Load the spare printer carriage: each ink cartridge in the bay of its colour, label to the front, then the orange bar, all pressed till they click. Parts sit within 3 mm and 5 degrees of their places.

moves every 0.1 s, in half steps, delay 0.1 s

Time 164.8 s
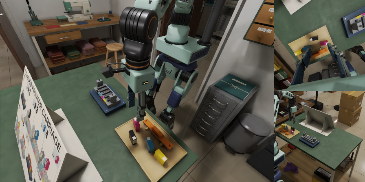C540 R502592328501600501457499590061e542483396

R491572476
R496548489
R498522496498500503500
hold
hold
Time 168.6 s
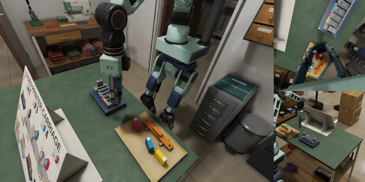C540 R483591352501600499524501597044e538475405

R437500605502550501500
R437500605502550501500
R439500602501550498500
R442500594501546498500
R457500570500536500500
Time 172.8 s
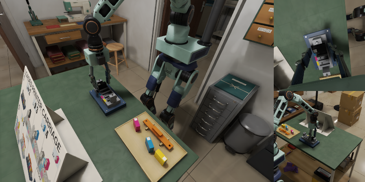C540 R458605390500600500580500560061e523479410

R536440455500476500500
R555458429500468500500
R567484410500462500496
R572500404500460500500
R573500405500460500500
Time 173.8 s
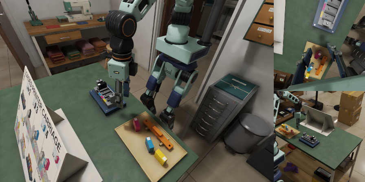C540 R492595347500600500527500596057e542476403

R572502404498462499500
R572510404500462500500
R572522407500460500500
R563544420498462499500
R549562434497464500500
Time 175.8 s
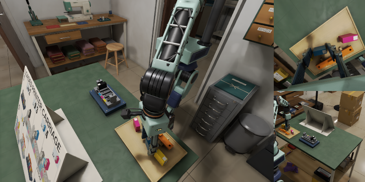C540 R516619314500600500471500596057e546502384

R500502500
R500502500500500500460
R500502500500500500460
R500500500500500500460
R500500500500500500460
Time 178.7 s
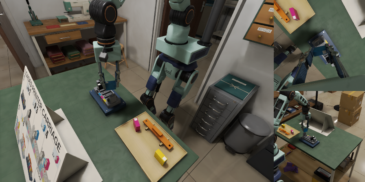C540 R473591372500600500407500464044e520469426

R468500546502468501500
R486500522502484501500
hold
hold
hold
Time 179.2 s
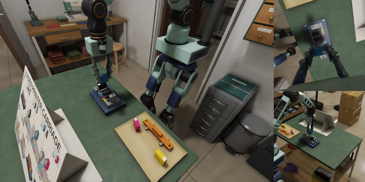C540 R464591383500600500420500440044e516469434

R497524498500498500500
R497548498
R497558498500498500500
R500550500
R500536500
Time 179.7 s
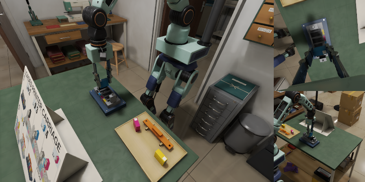C540 R464600383500600500421500439044e512473431

R500524500
R502516501
R502514501
R500526503e494510488
R499536502e491516486
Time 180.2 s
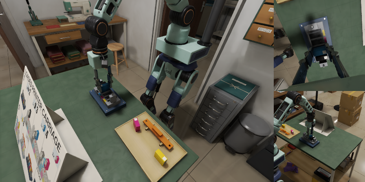C540 R464606383500600500421500439044e510476429

R498532499
hold
hold
R499510502
R499498502
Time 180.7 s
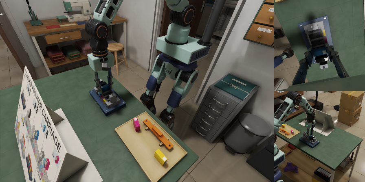C540 R464609383500600501421501439044e509477427

R499496502
hold
hold
R500496500499500502517
hold
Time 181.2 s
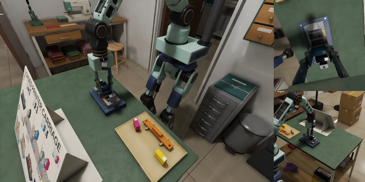C540 R464609383500600500421500439044e509477428

R500498500
hold
hold
hold
R500484500
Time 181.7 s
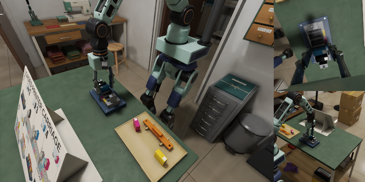C540 R464608383500600499421499439061e510476429

R504464498500504500500
R518444483500524500500
R535440464501548498500
R552458441501568498500
R565482426498580499500
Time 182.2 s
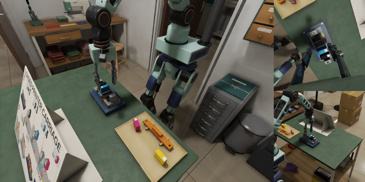C540 R469596378500600500408500461061e516471428

R571498418498584499500
R573500419500584500500
R574502418500586500500
R573504419498584499500
R569512422498584499500
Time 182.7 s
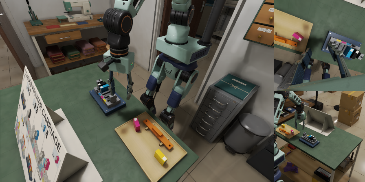C540 R489595356499600500408499538061e530471414

R567526423498584499500
R559546434498582499500
R547560448498578499500
R526554469498558499500
R511540486498538499500
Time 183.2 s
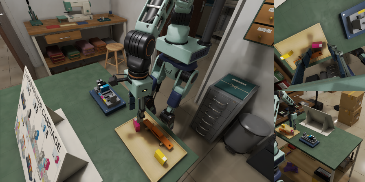C540 R505606339500600501459499591061e542480398

R501520498497518500500
hold
R500500500
hold
R500502500
R501516498
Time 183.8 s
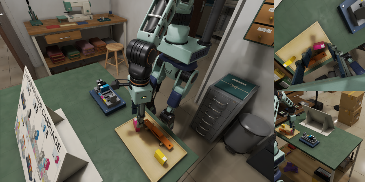C540 R505610338500600500470500595061e543484395

R500532497
R500538497500502500500
R498534499
R500522500500500500500
R500512500
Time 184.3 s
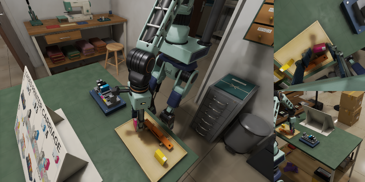C540 R505617338500600500471500596061e542488393

R500504500
hold
hold
R500500500500500500460
R500500500500500500460
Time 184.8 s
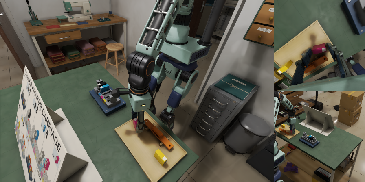C540 R505619338500600500471500596061e541489392

R500500500500500500460
R500502500500500500460
R500502500500500500490
R500502500500500500490
R500502500500500500490
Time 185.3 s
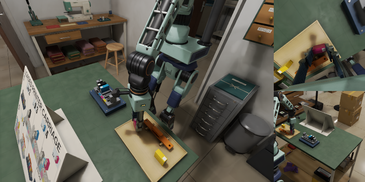C540 R505619338500600500471500596044e541489392

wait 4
R500482500e510492503
R500460500500498500500
R498428503500482500500
R493408510500462500500
R478408526503440500500
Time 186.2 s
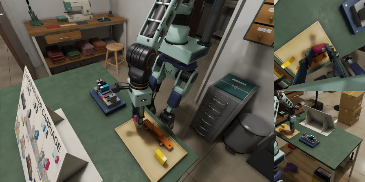C540 R505611338500600499465500594044e543484395

R459424544503422500500
R444448561502414501500
R436468569502414501500
R432482574503412500500
R431494576503412500500
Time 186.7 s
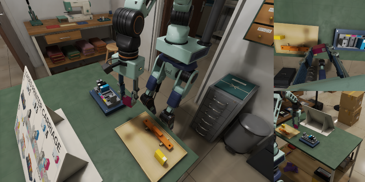C540 R493593350499600500412500548044e535472410

R430498577502412501500
R432500574502414501500
R433500572502414501500
R436500569502420501500
R453500552500440500500
